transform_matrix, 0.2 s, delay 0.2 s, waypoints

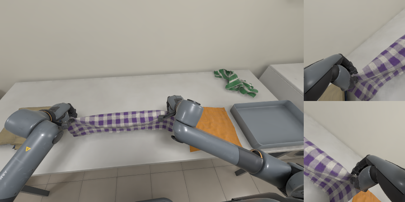R 496 -146 977, 16 -1 -99, 99 -4 16, 0, tips 17 44 121, 25 59 124, 6 59 124, -13 54 121. L 507 313 976, 14 1 -99, -99 3 -14, 0, tips 17 -44 121, 24 -58 125, 6 -56 124, -13 -52 121. Base. Head -7 49. Camera 128 -9 1488, 66 -8 -75, -12 -99 0
right matrix: 0.038 0.987 0.156 0.496 0.999 -0.037 -0.012 -0.146 -0.006 0.156 -0.988 0.977; gripper: 0.000; thumb: 0.017 0.044 0.121; index: 0.025 0.059 0.124; middle: 0.006 0.059 0.124; ring: -0.013 0.054 0.121
left matrix: -0.026 -0.989 0.143 0.507 -0.999 0.028 0.015 0.313 -0.019 -0.142 -0.990 0.976; gripper: 0.000; thumb: 0.017 -0.044 0.121; index: 0.024 -0.058 0.125; middle: 0.006 -0.056 0.124; ring: -0.013 -0.052 0.121
base: 0.000 0.000 0.000
head: -0.119 0.849

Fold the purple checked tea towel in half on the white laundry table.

right matrix: 0.038 0.983 0.182 0.494 0.999 -0.036 -0.015 -0.146 -0.008 0.182 -0.983 0.997; thumb: 0.020 0.063 0.112; index: 0.024 0.044 0.118; middle: 0.006 0.052 0.121
left matrix: -0.025 -0.985 0.168 0.506 -1.000 0.027 0.012 0.313 -0.016 -0.168 -0.986 0.996; thumb: 0.020 -0.063 0.112; index: 0.024 -0.042 0.118; middle: 0.006 -0.050 0.120
head: -0.123 0.849
